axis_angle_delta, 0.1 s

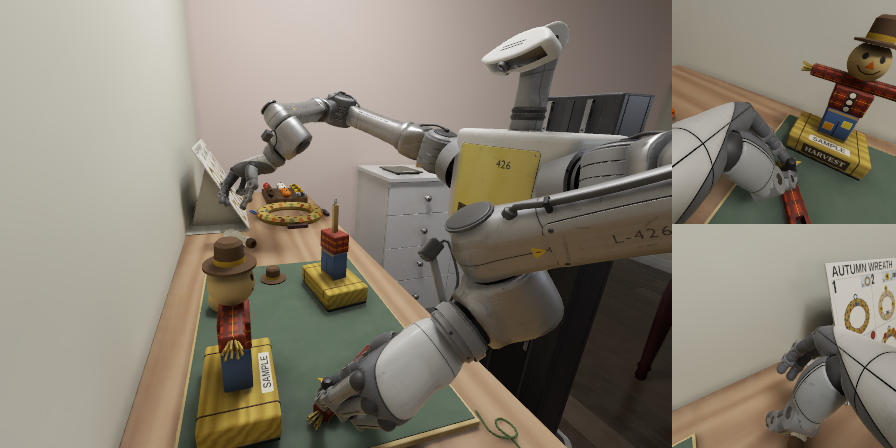R 656 -306 938, 39 33 -86, 64 -76 0, 50, tips 13 18 134, 26 84 136, 7 83 136, -11 43 71. L 566 271 851, 43 -56 -71, -79 -62 1, 5, tips 16 -36 134, 17 -65 135, 7 -49 68, -11 -46 60. Base. Camera 665 553 1156, -31 -90 -31, -95 31 3

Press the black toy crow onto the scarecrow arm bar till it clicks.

right position: 0.0 0.0 0.0; gripper: 5.0; thumb: 0.0 0.0 0.0; index: 0.0 0.0 0.0; middle: 0.0 0.0 0.0; ring: 0.0 0.0 0.0
left position: 0.0 0.0 0.2; rotation: 0.34 0.94 0.02 0.3; gripper: 0.0; thumb: 0.2 -2.0 -0.7; index: 0.3 2.0 -0.7; middle: 0.0 0.0 0.0; ring: 0.0 0.0 0.0
base: 0.0 0.0 0.0
